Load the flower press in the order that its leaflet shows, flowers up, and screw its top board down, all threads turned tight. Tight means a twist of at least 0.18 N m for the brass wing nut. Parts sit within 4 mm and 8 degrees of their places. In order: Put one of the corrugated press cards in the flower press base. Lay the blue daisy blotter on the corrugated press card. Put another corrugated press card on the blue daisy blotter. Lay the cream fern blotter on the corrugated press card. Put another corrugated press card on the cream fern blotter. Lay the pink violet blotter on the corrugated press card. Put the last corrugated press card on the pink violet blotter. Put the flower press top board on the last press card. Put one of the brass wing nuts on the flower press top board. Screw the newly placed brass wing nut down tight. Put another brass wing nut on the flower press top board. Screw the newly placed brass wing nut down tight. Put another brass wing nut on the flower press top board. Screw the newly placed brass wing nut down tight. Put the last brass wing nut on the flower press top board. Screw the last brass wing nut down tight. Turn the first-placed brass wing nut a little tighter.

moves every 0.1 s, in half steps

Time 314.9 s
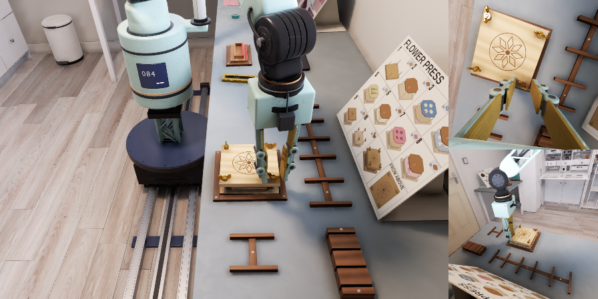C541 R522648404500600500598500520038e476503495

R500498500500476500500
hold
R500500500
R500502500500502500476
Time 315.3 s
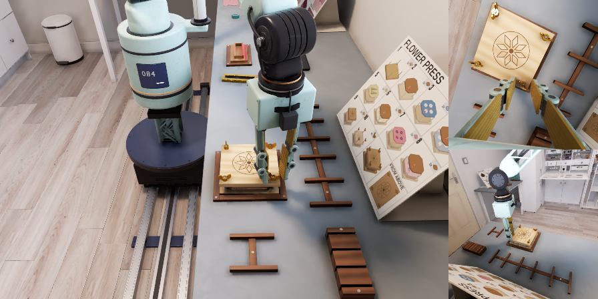C541 R522648404500600500597500525038e476503495

hold
R500500500500502500500
R500500500500504500500
R500500500500506500500
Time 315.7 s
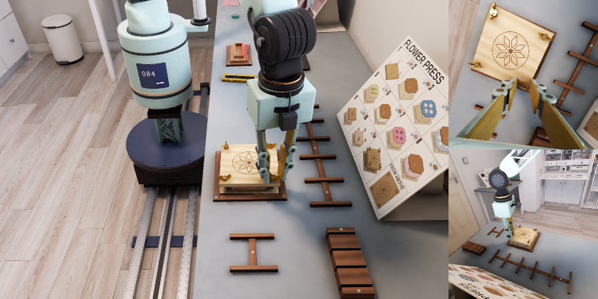C541 R522648404500600500597500523024e476503495

R500500500500528500500
R500500500500560498500
R500498500500578498500
R500498500500580500497
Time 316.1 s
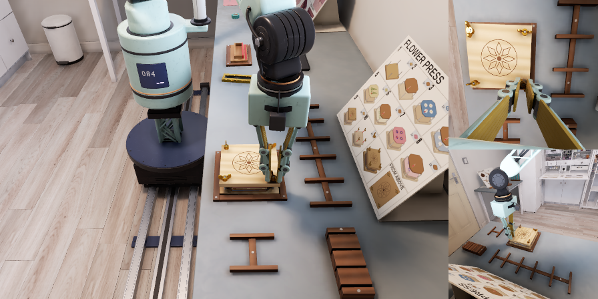C541 R522648404500600500598500478013e476503495

R500500500500580500500
R500500500500580500500
R500500500500582500500
R500500500500580500500
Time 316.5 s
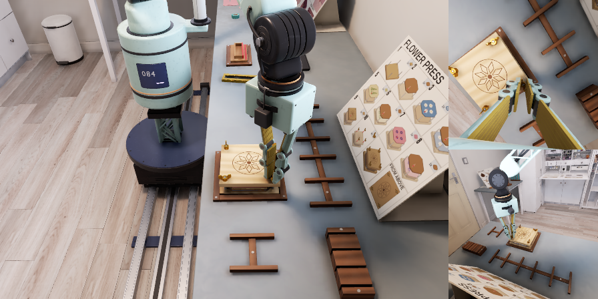C541 R522648404500600500567500426013e476503495

R500500500500580500500
R500500500500580500500
R500500500500582500500
R500500500500582500500
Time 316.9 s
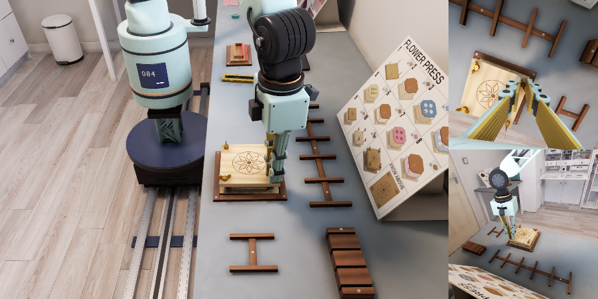C541 R522648404500600500519500402013e476503495

R500500500500580500500
R500500500500580500500
R500500500500580500500
R500500500500580500500
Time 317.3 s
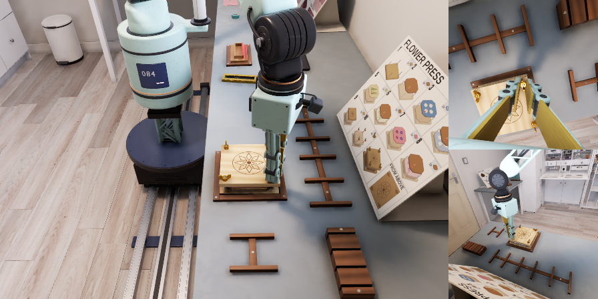C541 R522648404500600500452500412013e476503495

R500500500500582500500
R500500500500582500500
R500500500500580500500
R500500500500580500500
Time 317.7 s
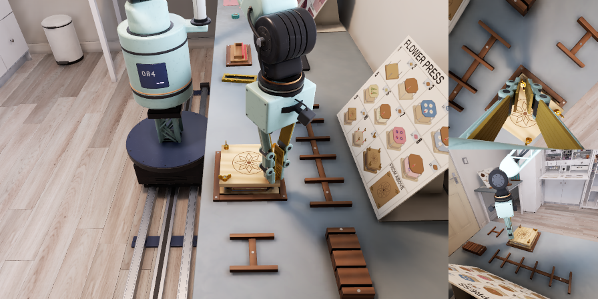C541 R522648404500600500410500456013e476503495

R500500500500580500500
R500500500500580500500
R500500500500582498500
R500500500500582498500
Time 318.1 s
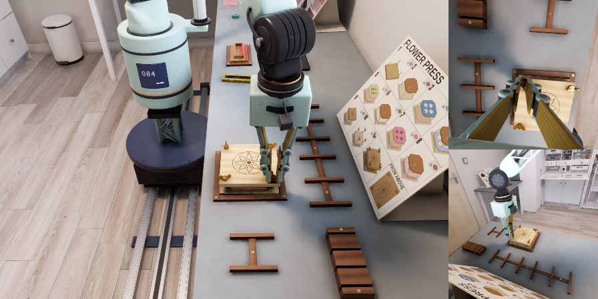C541 R522648404500600500401500517013e476503495

R500500500500580500500
R500500500500580500500
R500498502500580500500
R500498500500580500500
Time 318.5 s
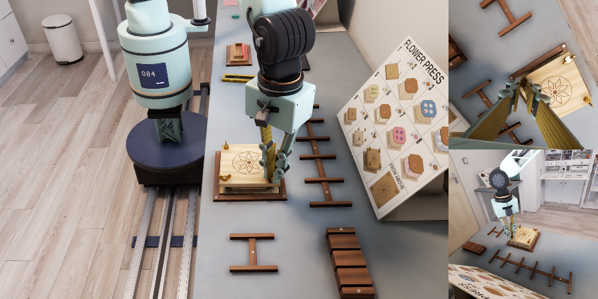C541 R522648404500600500429500570013e476503495

R500500500500580500500
R500498500500580500500
R500498500500582500500
R500498500500582500500
